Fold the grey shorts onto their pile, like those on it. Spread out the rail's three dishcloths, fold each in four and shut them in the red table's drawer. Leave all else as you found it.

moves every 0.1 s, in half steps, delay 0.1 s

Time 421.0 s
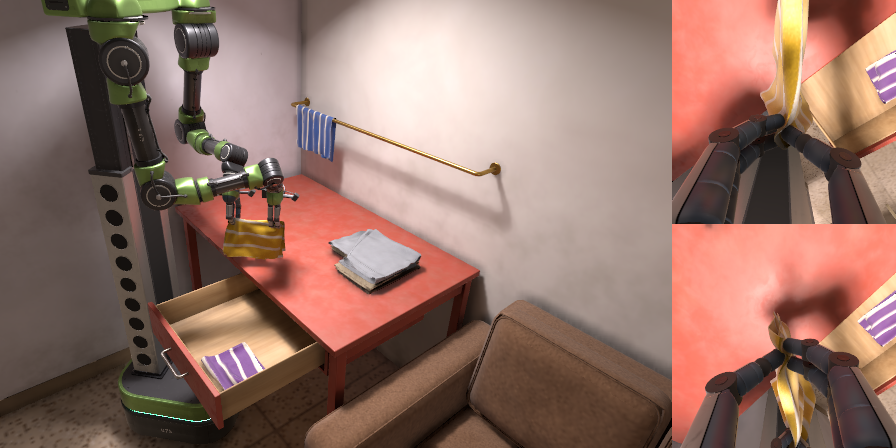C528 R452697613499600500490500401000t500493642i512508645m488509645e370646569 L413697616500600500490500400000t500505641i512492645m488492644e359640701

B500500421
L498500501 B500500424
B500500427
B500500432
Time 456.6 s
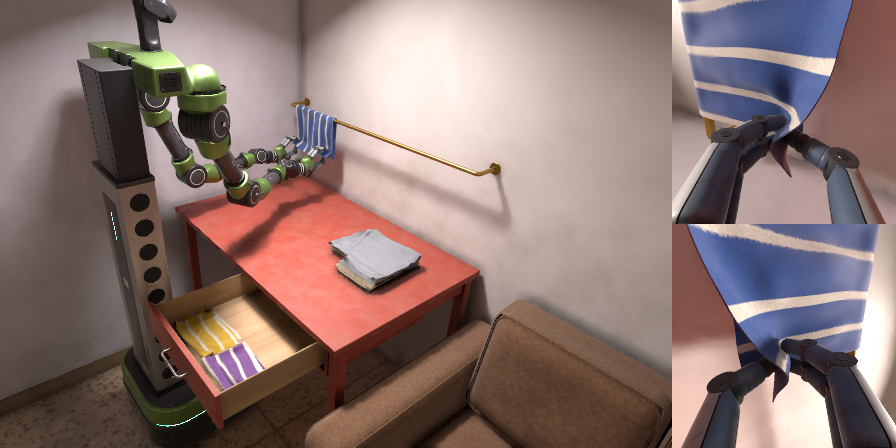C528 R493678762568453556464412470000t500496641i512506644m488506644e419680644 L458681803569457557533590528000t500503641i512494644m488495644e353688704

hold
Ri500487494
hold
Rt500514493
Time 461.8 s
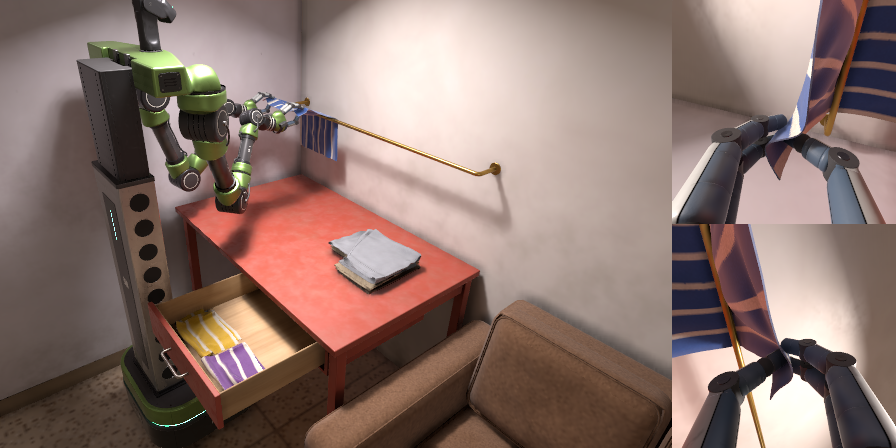C528 R466623737573468561475405480000t500496641i512505644m488505645e409685638 L430623780573467560525595521000t500503641i512495644m488495644e347691700

R500430497 L500428497
R502430499 L502428499
R503432498 L503430500
R503438498 L503438500
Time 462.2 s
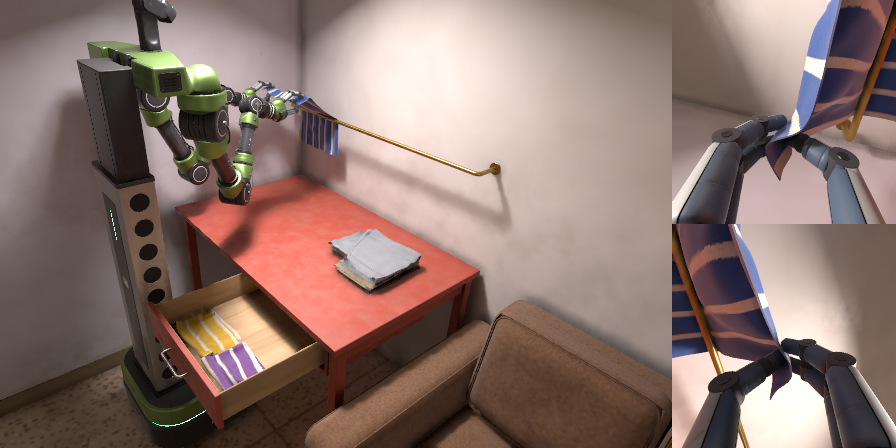C528 R466611737573468561475405479000t500496641i512505644m488505645e411680646 L430611780573467560525595521000t500503641i512495644m488495644e355687708

R503448498 L502448499
R502460499 L502460499
R502470499 L500470497
L500482497
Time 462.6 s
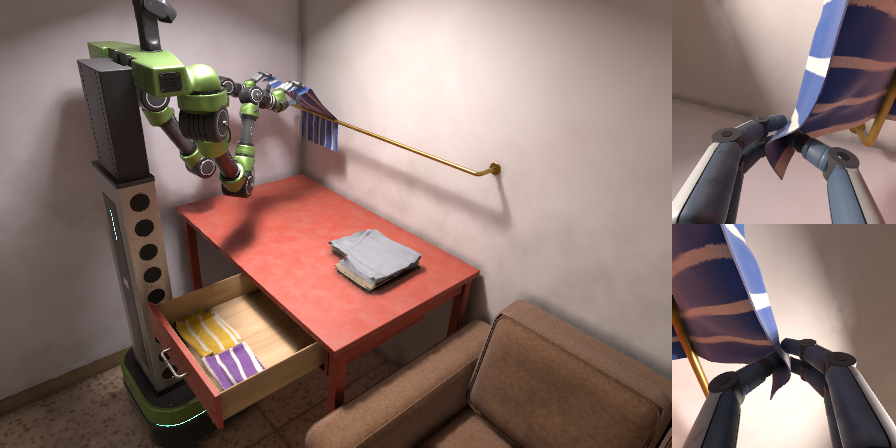C528 R466602738573468561475405479000t500496641i512505644m488505645e412676653 L431602781573467560525595521000t500503641i512495644m488494645e361682715

hold
hold
hold
hold
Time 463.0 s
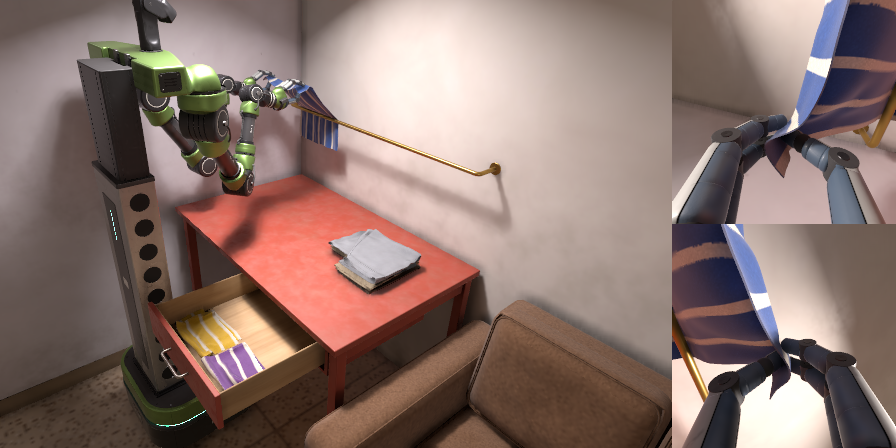C528 R467601738573467561475405479000t500496641i512505644m488505645e413674654 L431601781573467560525595521000t500503641i512495644m488494645e362681717

hold
R501498494 L501498494
hold
hold
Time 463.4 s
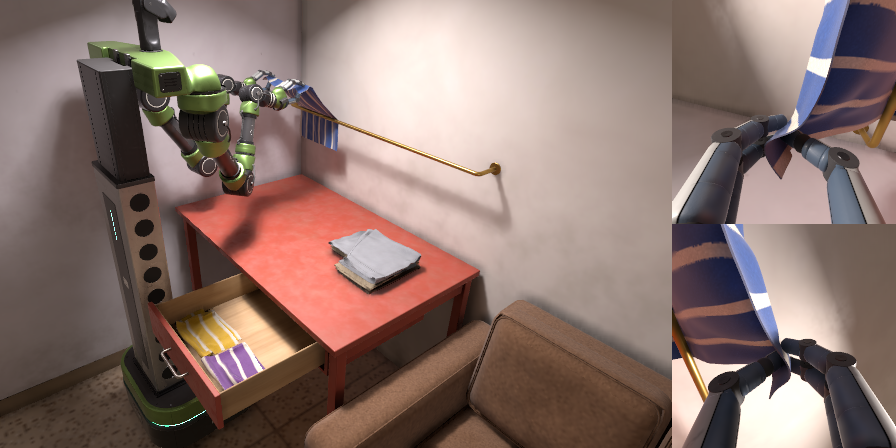C528 R467601738573467560475405479000t500496641i512505644m488505645e413674654 L431601781573467560525595521000t500503641i512495644m488494645e362681717

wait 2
R499498496
R499492496e501492502 L499492496e501492502
R499480496e501482502 L499480496e501482502
R499466496e501466502 L499466496e501468502
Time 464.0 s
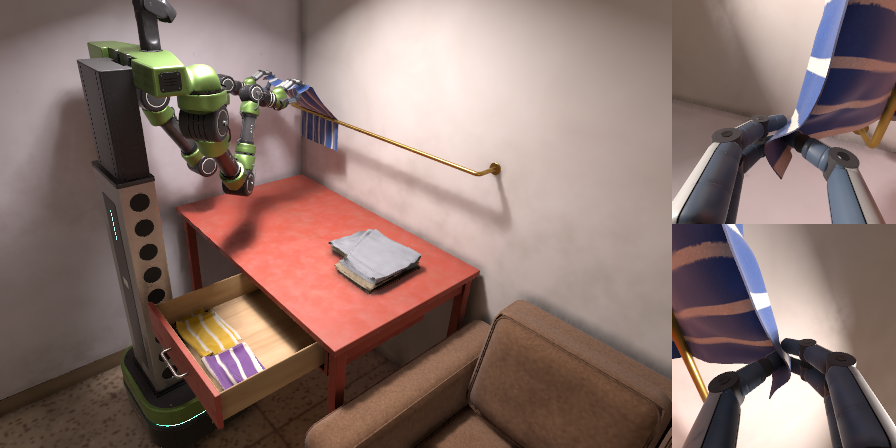C528 R467600738573468561475405479000t500496641i512505644m488505645e413674654 L431600781573467560525595521000t500503641i512495644m488494645e362681717

R499454496e501456502 L499452496e502456503
R499442496e502446506 L499442496e505446506
R499438496e503442508 L499438496e506442508
R500442497e502444506 L500442497e504446505
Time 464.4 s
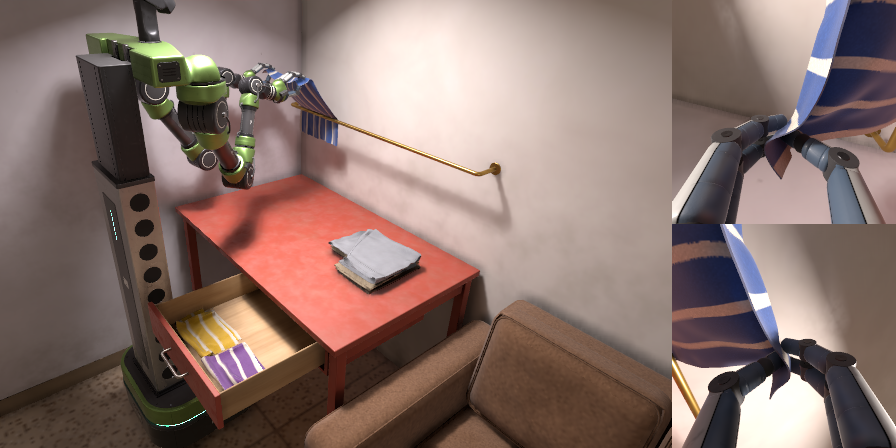C528 R467591737573467561475405479000t500496641i512505644m488505645e413665655 L431591781573467560525595521000t500503641i512495644m488494645e363671718

R500448497e501448502 L500448497e501448502
R500450497e501450502 L500448497e500450500
R499448496e501448502 L499448496e501448502
R499450496e500450500 L499448496e500450500
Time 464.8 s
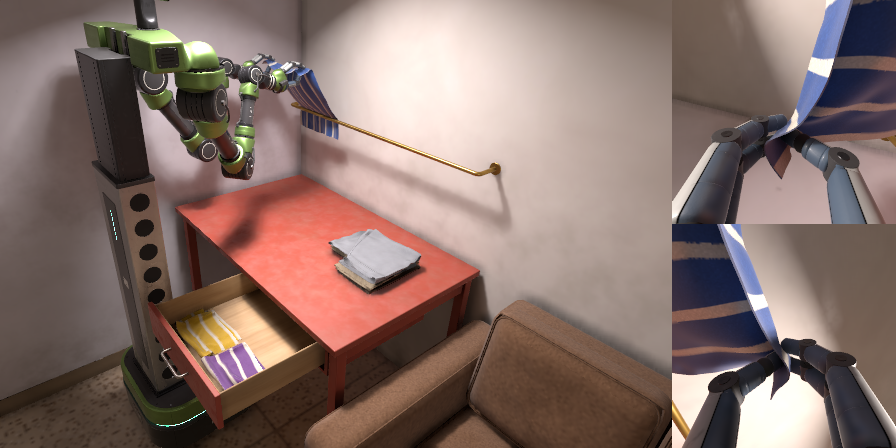C528 R467583738573468560475405479000t500496641i512505644m488505645e413658655 L431583781573467560525595521000t500503641i512495644m488494645e364664718

R499448496e500450500 L499448496e500450500
R499448496e501448502 L499448496e500450500
R499450496e500450500 L499450496e500450500
R499450496e501450502 L499450496e500450500
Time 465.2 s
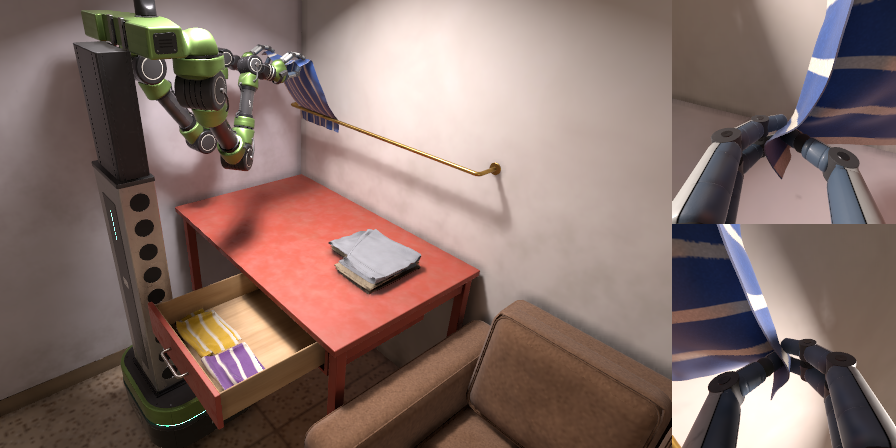C528 R467572738573467560475405479000t500496641i512505644m488505645e413647655 L431573781573467560525595521000t500503641i512495644m488494645e364653718

R499450496e501450502 L499450496e500450500
R499448496e501450502 L499448496e500450500
R499448496e501448502 L499448496e501450502
R501450494e501450502 L499448496e501450502
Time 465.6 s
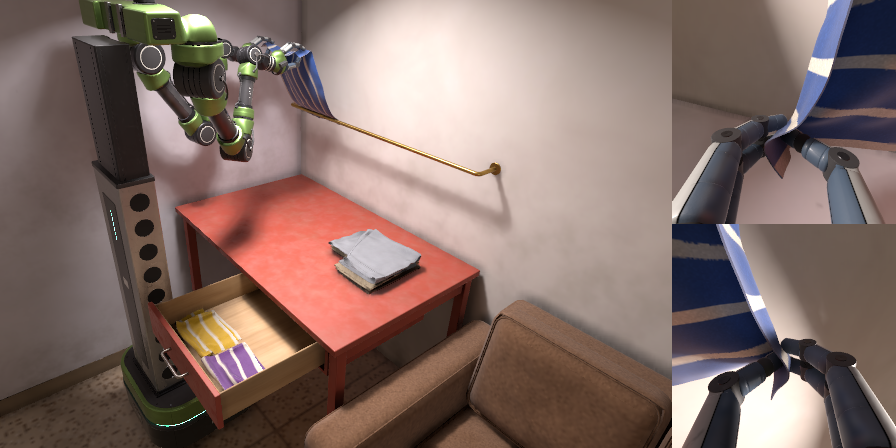C528 R467565738573467560475405479000t500496641i512505644m488505645e413640655 L431565781573467560525595521000t500503641i512495644m488494645e364647718

R501452494e502452499 L499452496e500452500
R501454494e502452499 L499452496e499452498
R499456496e500452497 L499454496e498454497
R499460496e499456493 L499460496e494456492
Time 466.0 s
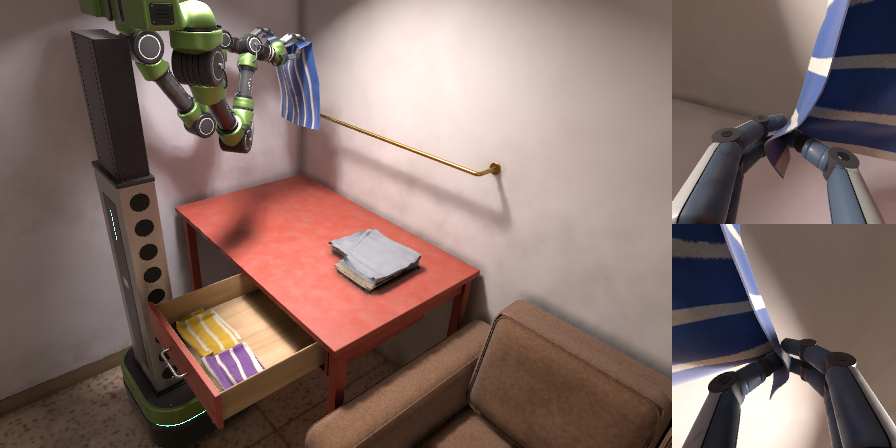C528 R467556738573468560475405479000t500496641i512505644m488505645e413630655 L431556781573467560525595521000t500503641i512495644m488494645e363636718

R499472496e499466493 L499472496e494468492
hold
hold
R500498497
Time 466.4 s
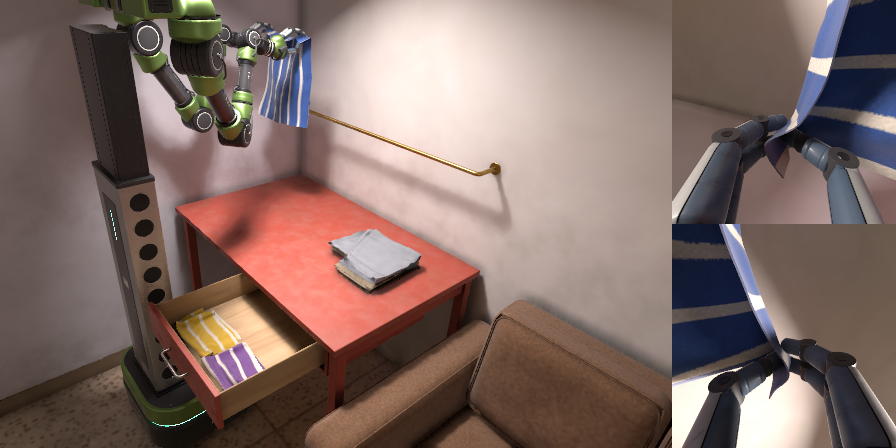C528 R467552737573467560475405479000t500496641i512505644m488505645e413626654 L431552781573467560525595521000t500503641i512495644m488494645e362632717

hold
hold
hold
hold
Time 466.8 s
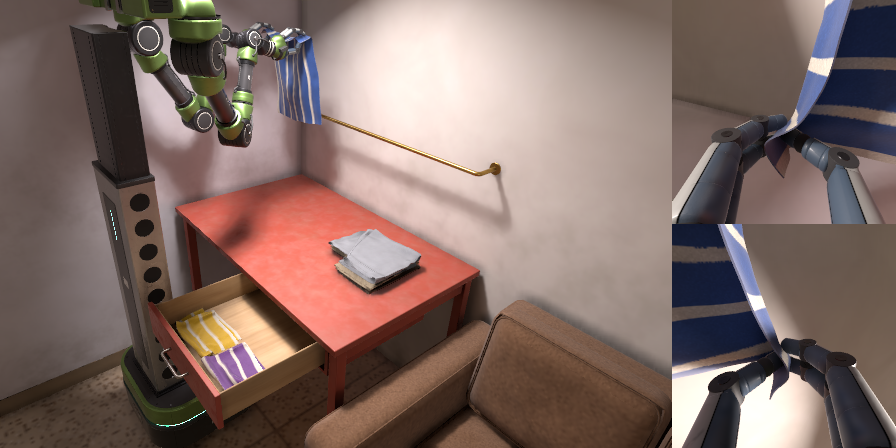C528 R467552738573468560475405479000t500496641i512505644m488505645e413626654 L431552781573467560525595521000t500503641i512495644m488494645e362632717

hold
R499496496
R500494497 L500494497
R500488497 L500488497
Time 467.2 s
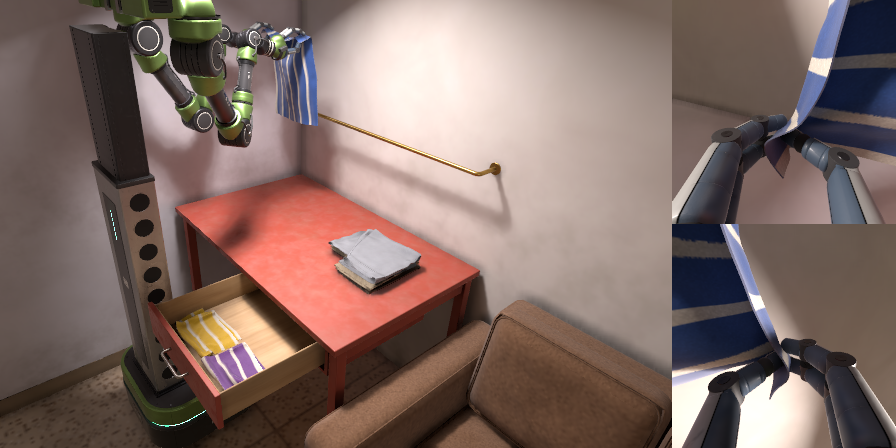C528 R467552738573467560475405479000t500496641i512505644m488505645e413626654 L431552781573467560525595521000t500503641i512495644m488494645e362632717

R502482496 L502480496
R501476494 L502476496
R502470493 L502472496
R502468493501502502500 L500470497
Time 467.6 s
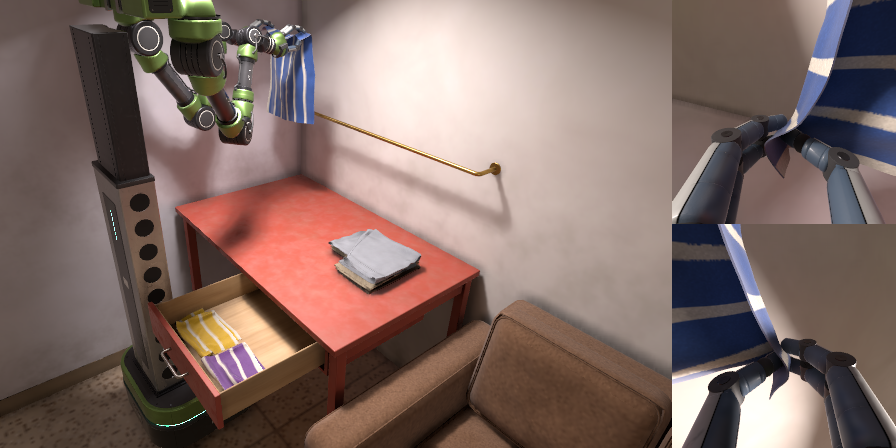C528 R467549738573467560475405479000t500496641i512505644m488505645e413625655 L431549781573467560525595521000t500503641i512495644m488494645e364631719

R502470493 L499468496
R501474492 L499472493
R498480484 L497478487
R494484476 L494484479
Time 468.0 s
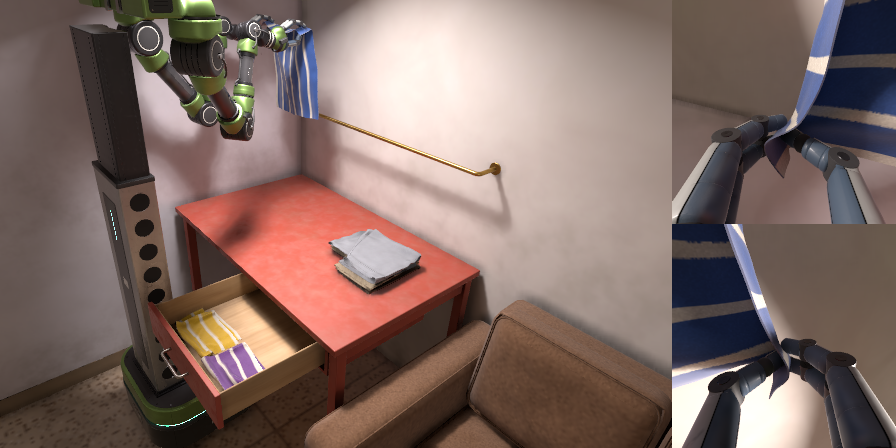C528 R467545737573468560475405479000t500496641i512505644m488505645e414622659 L431545781573467560525595521000t500503641i512495644m488494645e367628722

R496492475500500500500 L494492476498500501500
R502502476498500501500 L500502477
R508520478497500502500 L508520478497500502500
R512538480 L514536479498500504500
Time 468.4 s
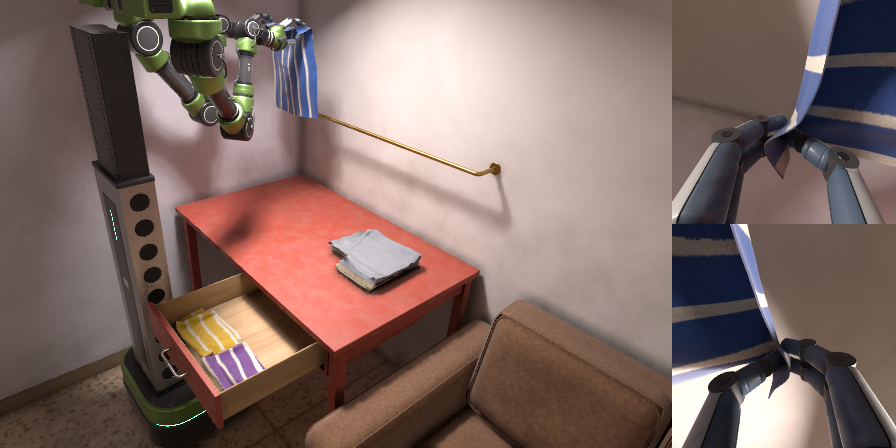C528 R467544734573468560476405480000t500496641i512505644m488505645e414622659 L431544778573468561524595520000t500503641i512495644m488494645e369627722

R515556481498500504500 L517554479498500504500
R517566479498500504500 L517564479498500504500
R517572476496500505500 L517574476496500505500
R519576475496500505500 L517576476
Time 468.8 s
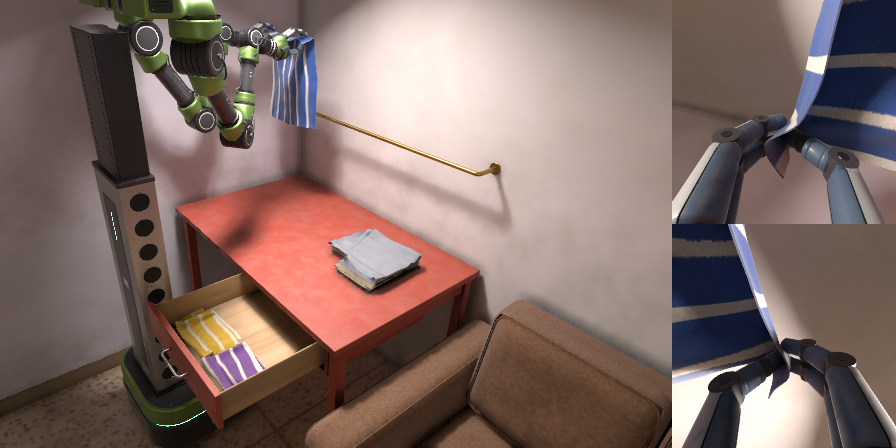C528 R470554731574471561478404482000t500496641i512505644m488505645e414627652 L434554775574471561522596518000t500503641i512495644m488494645e366632715

R519574475496500505500m500486493 L519574475497500502500
R520570477 L520570477495500504500
R520564477496500505500t500514492 L520564477496502505500
R522562476494500505500 L523560477496500505500
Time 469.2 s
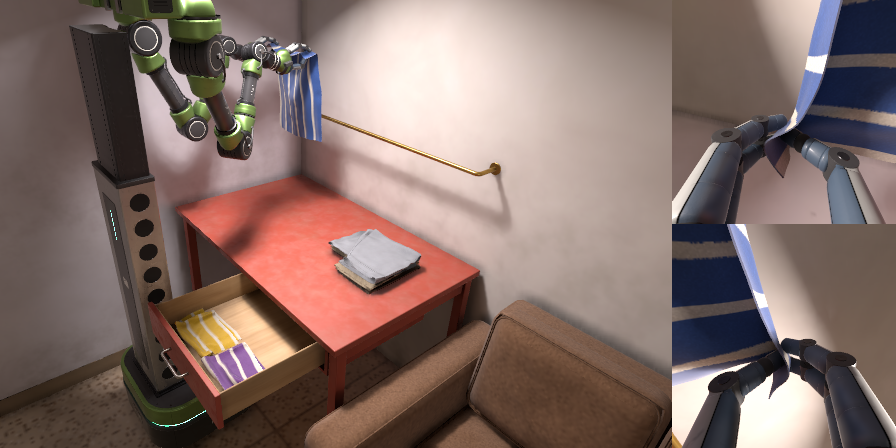C528 R473567727575474561480403483000t500496641i512505644m488505645e414633642 L437567771574474562520597516000t500503641i512495644m488494645e359638705

R523558474495500506500 L522558476496500505500
R524558476495500506500 L523558474495500506500
R524556476496500505500 L523556474495500506500
R525556473495500506500 L526556475495500506500
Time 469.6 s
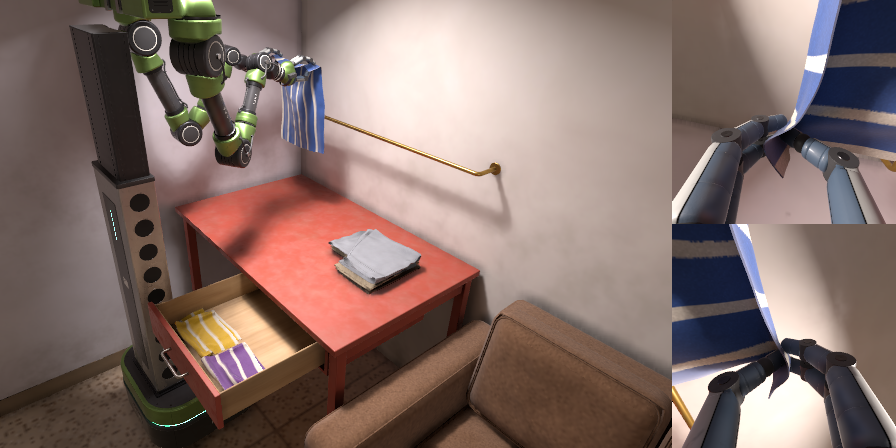C528 R478578723576479562484402487000t500496641i512505644m488505645e414637634 L442578767575479562516598514000t500503641i512495644m488494645e355641699

R525558473495500506500 L526556475495500506500
R528556474495500506500 L528556474495500506500
R526556475496500505500 L528556474495500506500
R526556475496500505500 L526556475496500505500
